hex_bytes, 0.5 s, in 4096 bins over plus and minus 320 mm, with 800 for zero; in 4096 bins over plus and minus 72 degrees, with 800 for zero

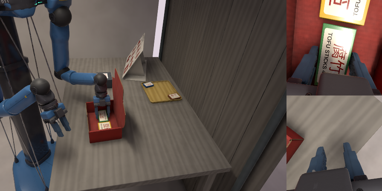R -305 689 695, 38 90 -20, -46 -1 -89, 34. L -180 821 979, 7 97 -25, -96 0 -28, 58. Base. Camera 843, 4 56 83, 100 -8 0

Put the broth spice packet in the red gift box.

800800800800800800A3B83D7FF7068028007F9483800800800
